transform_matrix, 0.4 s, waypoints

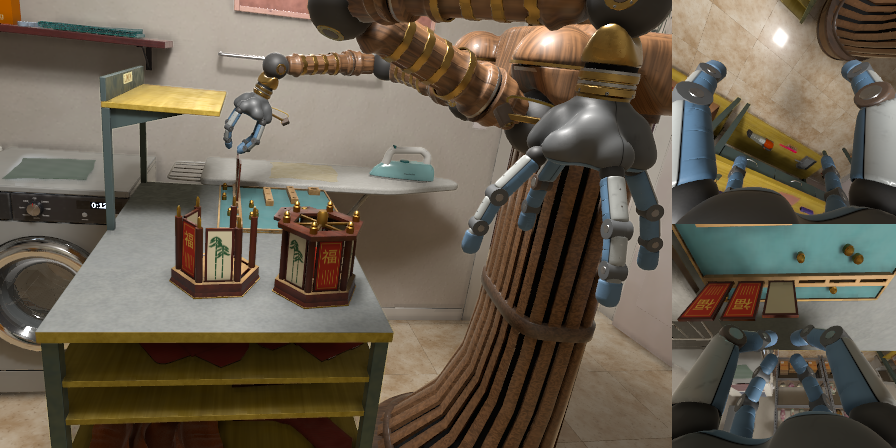R 767 -436 206, 40 6 -92, 53 80 28, 34, tips 0 -27 179, 27 0 178, 0 27 179, -27 0 178. L 202 654 341, 0 0 -100, 0 -100 0, 195, tips 0 110 179, 110 0 179, 0 -110 179, -110 0 179. Base. Camera 511 1218 544, -6 -94 -33, -99 2 10
right matrix: -0.751 0.528 0.397 0.767 0.596 0.801 0.062 -0.436 -0.286 0.283 -0.916 0.206; gripper: 0.034; thumb: 0.000 -0.027 0.179; index: 0.027 0.000 0.178; middle: 0.000 0.027 0.179; ring: -0.027 0.000 0.178
left matrix: 1.000 -0.001 0.003 0.202 -0.001 -1.000 0.000 0.654 0.003 0.000 -1.000 0.341; gripper: 0.195; thumb: 0.000 0.110 0.179; index: 0.110 0.000 0.179; middle: 0.000 -0.110 0.179; ring: -0.110 0.000 0.179
base: 0.000 0.000 0.000

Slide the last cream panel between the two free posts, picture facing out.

right matrix: -0.735 0.545 0.404 0.784 0.615 0.787 0.057 -0.443 -0.287 0.290 -0.913 0.184; index: 0.027 -0.001 0.178; middle: 0.000 0.027 0.178
left matrix: 1.000 -0.001 0.003 0.202 -0.001 -1.000 -0.001 0.654 0.003 0.001 -1.000 0.341
